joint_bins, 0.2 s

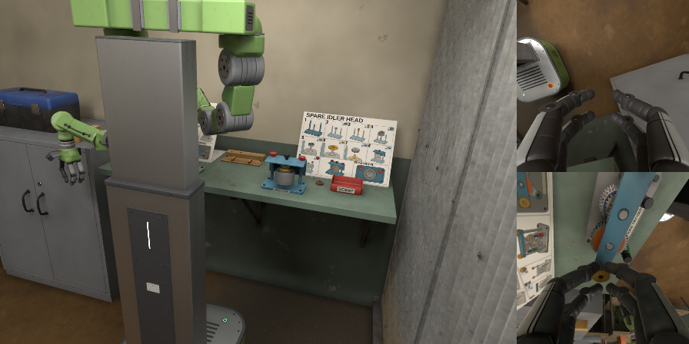R joints -46 15 44 56 152 130 -14, 401 247 153, -11 35 -93, -95 -32 0, 4, tips 18 -11 147, 18 8 146, -18 12 147, -18 -8 146. L joints 80 -14 44 72 136 125 -54, 146 571 -12, 0 0 -100, 34 94 0, 24, tips 19 20 146, 18 -20 147, -18 -20 147, -18 19 147. Torso joints 746. Base. Camera -989 -559 626, 89 25 -37, 28 -96 4

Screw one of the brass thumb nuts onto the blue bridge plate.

117 122 128 136 128 124 140 1 129 131 127 128 126 127 128 124 127 128 130 127 129 130 127 126 129 127 128 47 128 128 128 128 128 128 128 128 128 128 128 128 128 128 128 128
